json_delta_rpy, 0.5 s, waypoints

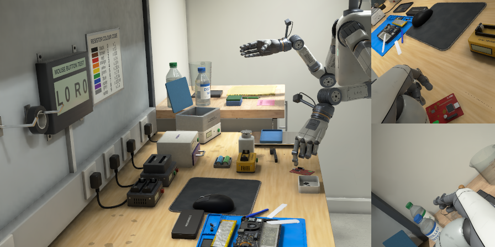R 462 -92 326, 56 81 -15, 82 -57 1, 96, tips 15 -12 123, 21 106 124, 4 106 125, -13 107 122, -28 104 102. L 261 634 42, 12 -9 -99, -48 -88 2, 43, tips 15 -7 121, 15 -86 121, 6 -43 74, -10 -40 66, -22 -39 60. Camera 310 2195 563, 20 -95 -24, -98 -19 -5

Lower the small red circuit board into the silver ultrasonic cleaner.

{"right": {"position": {"x": -0.1, "y": 0.1, "z": 0.3}}, "left": {"position": {"x": -0.6, "y": -1.4, "z": -13.5}, "rotation": {"roll": 0.0, "pitch": -0.1, "yaw": -0.5}, "grip": 0.36, "thumb": {"thumb_x": 0.0, "thumb_y": -6.9, "thumb_z": -7.8}, "index": {"index_x": 0.1, "index_y": 6.4, "index_z": -8.6}, "middle": {"middle_x": 0.0, "middle_y": 0.0, "middle_z": -1.1}, "ring": {"ring_x": 0.0, "ring_y": 0.0, "ring_z": -1.1}, "little": {"little_x": 1.0, "little_y": 0.0, "little_z": 0.0}}}
